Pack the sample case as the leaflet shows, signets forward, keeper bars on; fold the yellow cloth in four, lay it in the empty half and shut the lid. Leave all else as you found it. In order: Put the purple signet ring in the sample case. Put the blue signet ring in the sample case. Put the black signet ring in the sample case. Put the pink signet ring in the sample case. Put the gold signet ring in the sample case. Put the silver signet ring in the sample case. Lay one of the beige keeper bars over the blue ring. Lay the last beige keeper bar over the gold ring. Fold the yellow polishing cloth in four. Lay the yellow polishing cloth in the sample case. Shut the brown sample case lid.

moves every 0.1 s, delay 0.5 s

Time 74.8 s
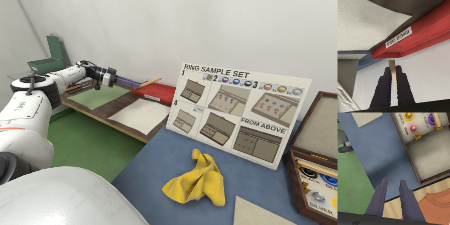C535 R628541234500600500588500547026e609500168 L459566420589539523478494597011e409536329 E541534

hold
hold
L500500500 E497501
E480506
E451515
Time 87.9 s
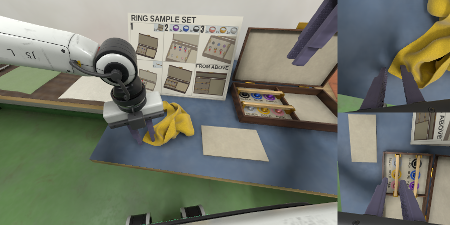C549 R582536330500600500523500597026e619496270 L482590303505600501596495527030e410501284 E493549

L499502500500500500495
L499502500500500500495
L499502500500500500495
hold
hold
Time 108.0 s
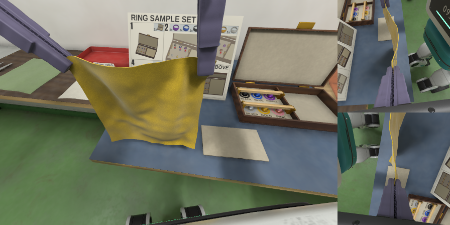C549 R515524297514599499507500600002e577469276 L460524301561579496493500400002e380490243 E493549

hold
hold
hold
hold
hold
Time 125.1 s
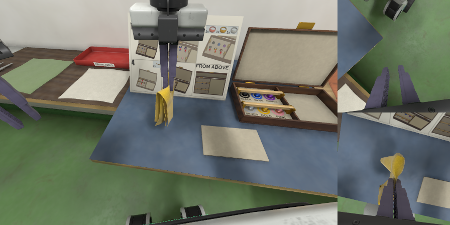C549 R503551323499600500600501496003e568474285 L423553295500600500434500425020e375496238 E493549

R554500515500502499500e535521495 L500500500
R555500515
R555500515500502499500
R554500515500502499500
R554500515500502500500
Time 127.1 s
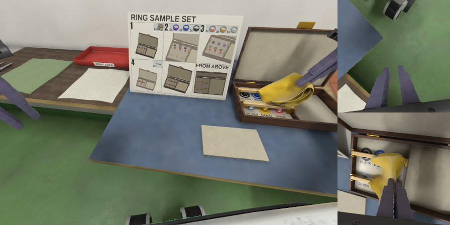C549 R616564339468595504594533487003e631517263 L423552295500600500434500425020e375496238 E493549

R524516497
R522513497
R521510497
R520508498500500498500
R518507498
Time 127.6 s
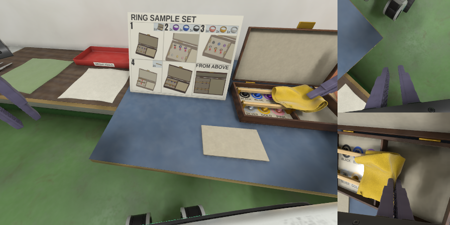C549 R630575337459591505590541488003e632521264 L423552295500600500434500425020e375496238 E493549

R515506498500500498500
R509504499
hold
hold
hold
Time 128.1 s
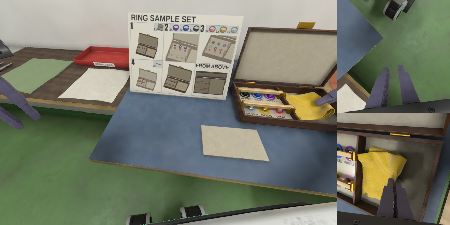C549 R644582336460591505591541488003e629522270 L423552295500600500434500425020e375496238 E493549

R500500500500500500529
hold
hold
hold
hold
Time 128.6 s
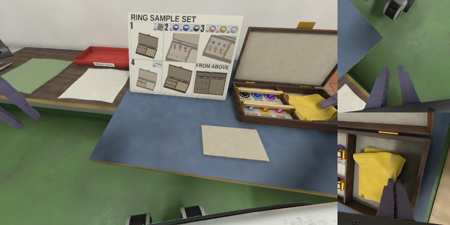C549 R647584335461592505591539488003e628523271 L423552295500600500434500425020e375496238 E493549

hold
R501496500
R503488500
R503481499
R502476498500500499500
R497473496499500496500
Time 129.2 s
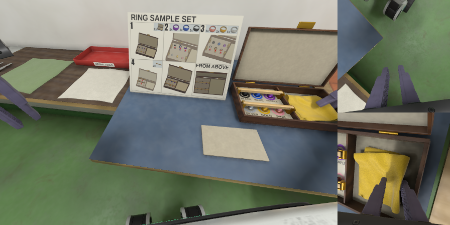C549 R647584335461592505591539488032e628523271 L423552295500600500434500425020e375496238 E493549

R487472493499500494500
R481472491499500492500
R477468494501500490500
R473462501503500489500
R474460514509501490500
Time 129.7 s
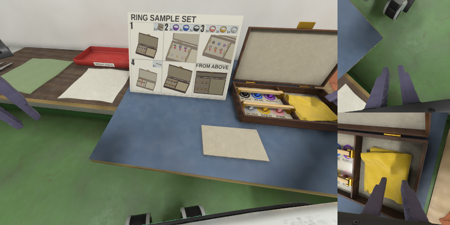C549 R647573334464593505592537488032e628519270 L423552295500600500434500425020e375496238 E493549

R478461529515501491500
R481462538519501491500
R482461542521501491500
R483461542522502492500e498490500
R483461542522502493500e497491503
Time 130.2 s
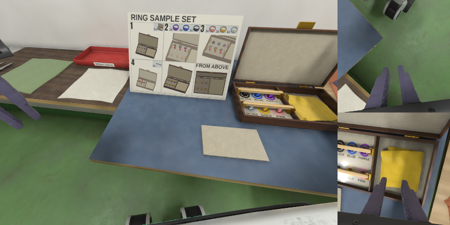C549 R635554335482598512597519488032e633516258 L423552295500600500434500425020e375496238 E493549

R483462542521502493500e496494506
R484463541521503493500e495492508
R487468533518503494500
R491477522513502496500
R495488512507501498500
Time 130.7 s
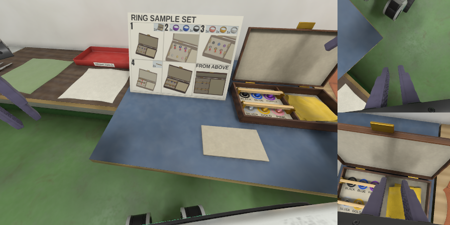C549 R626535354498589545599508490032e632513259 L423553295500600500434500425020e375496238 E493549

hold
hold
hold
hold
R500500501
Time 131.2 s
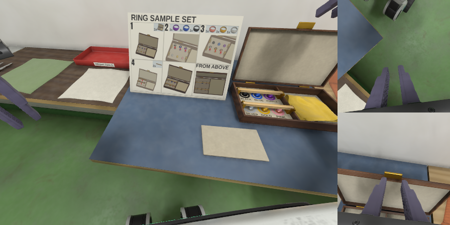C549 R619518372509571570599500487032e629508262 L423552295500600500434500425020e375496238 E493549

R499500501 B500500499
R498500502 L501500501 B500500496
R496500503500499500500 L502500502 B500500493
R495500504 L504500503500501500500 B500500490
R493500505500499500500 L504500504500502500500 B500500487
R490500507500498500500 L504500504 B500500484
R486501509500497500500 L503500503500501500500 B500500483
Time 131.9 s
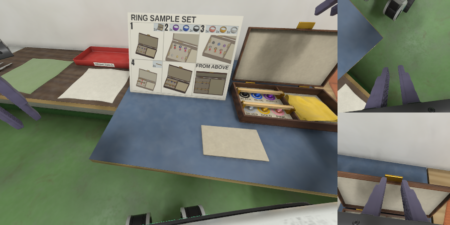C549 R619518372509571570599500487032e629508262 L423552295500600500434500425020e375496238 E493549

R483500511500497500500 L503500503 B500500481
R481500513500497500500 L502500502500501500500 B500500479
R480500514500496500500 L502500502 B500500478
R478500514500496500500 B500500478
R476500514501496500500 L501500501 B500500478
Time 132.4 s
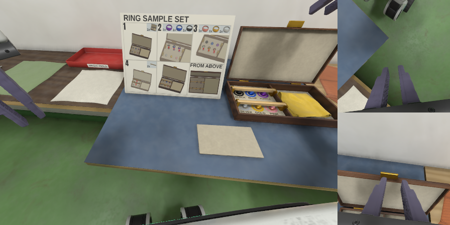C549 R614518375507571570599500489032e627506264 L425552296500600500433500426020e376495241 E493549

R475500514501496500500 B500500478
R475500514500496500500 B500500479
R475500514500496500500 L499500499 B500500481
R476500513500495500500 B500500482
R477500511500496500500e489493509 L498500498 B500500484
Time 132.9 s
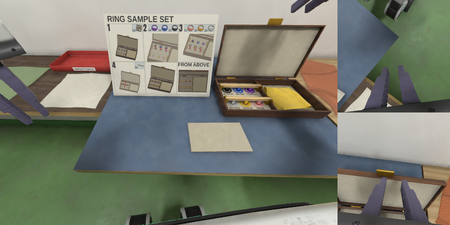C549 R605518382503571570600500495032e623503270 L426552297500600500432500427020e377494242 E493549

R479499510500497500500e489493508 L498500498 B500500487
R481499509500497500500e490495508 L497501497500499499500 B500500490
R484500507500497500500 L496501497 B500500492
R488500505500498500500 L496500497500499500500 B500500495
R490500504501498501500 L497499497500498500500
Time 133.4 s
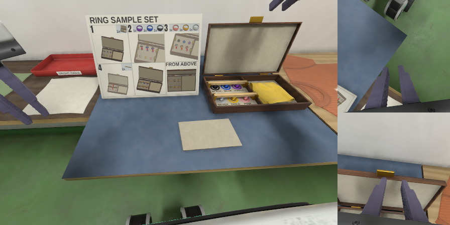C549 R591518390498571570600500503032e617500277 L426552297500600500432500427020e377494241 E493549

R491500504 L497500497
R494500503500499500500 L497500497500499500500
R496500502
L500500499
hold
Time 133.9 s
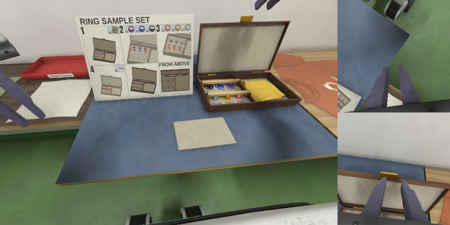C549 R581518394494571570600500509032e612497282 L424553296500600500433500426020e375496240 E493549

hold
R500500500500500500536
hold
hold
hold
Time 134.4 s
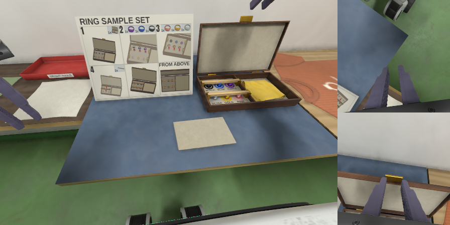C549 R578518395492571570599500510032e610497283 L423553295500600500434500425020e374497238 E493549

hold
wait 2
R500504504
R499510510
R498516515
R498518517
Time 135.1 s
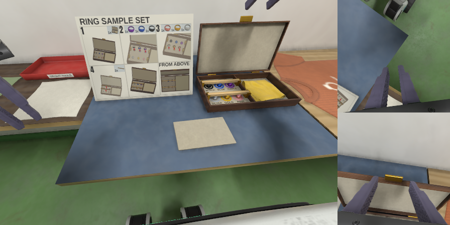C549 R578518395492571570599500510068e610497283 L423553295500600500434500425020e374497238 E493549

R499517517
R499515516
R499510511
hold
R500500500
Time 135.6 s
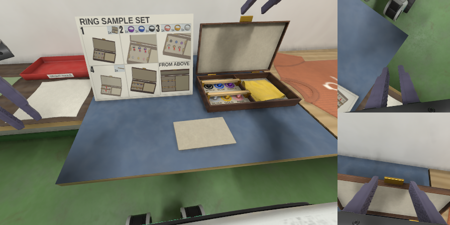C549 R578523400492571570599500510068e609499285 L423553295500600500434500425020e374497238 E493549

hold
R501500500500500500478
hold
R500500500
hold
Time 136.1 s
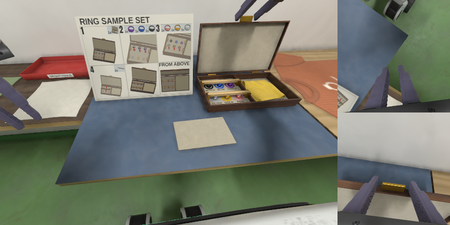C549 R577529406492571570599500511068e605501290 L423553295500600500434500425020e374497238 E493549

hold
hold
R500500500500500499496
R500500498
R501499494499500499500
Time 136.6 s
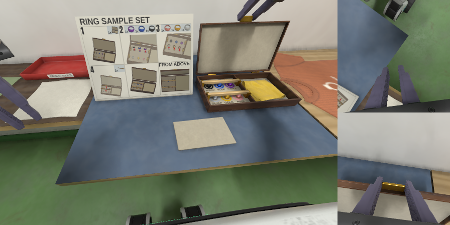C549 R578529406492571570599500511050e606501290 L423553295500600500434500425020e374497238 E493549

R501497488498500499500
R502496482497500500500
R503496476496499500500
R503496470495499499500
R504498464495500499500
R504500461494500499500
R504503460494500500500e516499480
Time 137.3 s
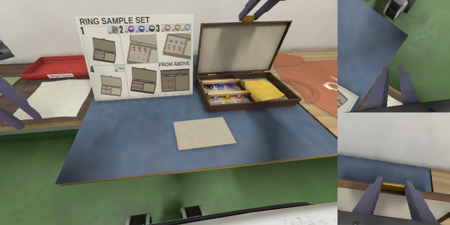C549 R578528402493572569600500510050e607501288 L423553295500600500434500425020e374497238 E493549

R504506461494500499500
R504509461494499499500
R504512462493499499500
R504515463493499499500
R504517464494500499500
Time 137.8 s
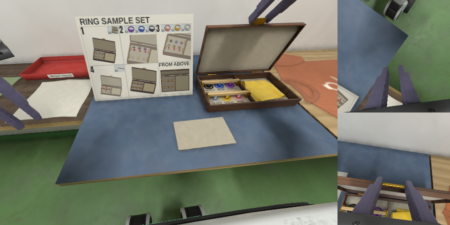C549 R580527384494577563600500510050e615500280 L423553295501600500434500425020e374497238 E493549

R504521466494500500506
R504523468494500500500
R503525470493500499500
R503528472493500499500
R503531474494499499500e509514487
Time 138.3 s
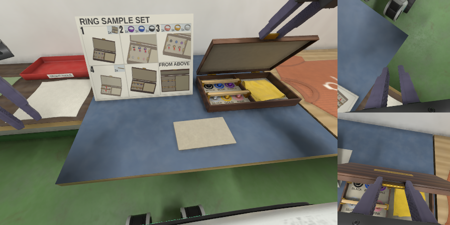C549 R582533363495583555599500510050e624504269 L423553295501600500434500425020e374497238 E493549

R503533476494500499500
R503534479494500500500
R502535482493499500500
R502533486494500499500
R502530489495500499500
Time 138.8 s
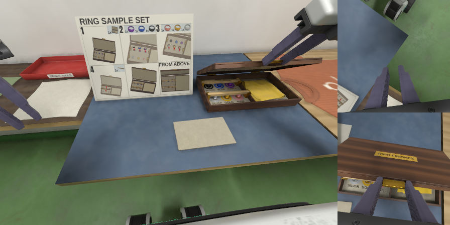C549 R584547346496589546599500510050e631513262 L423553295501600500434500425020e374497238 E493549

R501526492496500500500
R501521495496500500500
R501515497497499500500
R501511498498500499500
R501508498498500500500
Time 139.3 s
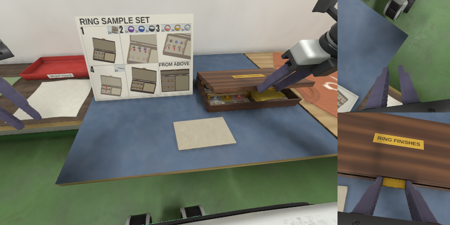C549 R585566337497593537600500510050e634521257 L423553295501600500434500425020e374497238 E493549

R501506499
R501504499
R501502499
R501502499
R501502499
